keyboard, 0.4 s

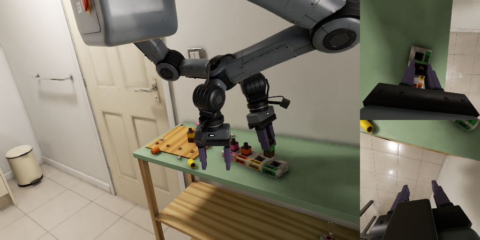R 49 415 677, 0 100 0, 97 0 -26, 60. L 241 437 801, 16 97 -18, -73 -1 -68, 27. Base. Camera 538, -5 36 93, 99 14 0

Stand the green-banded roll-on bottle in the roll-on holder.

L> d15 f17 s12 e2 x27
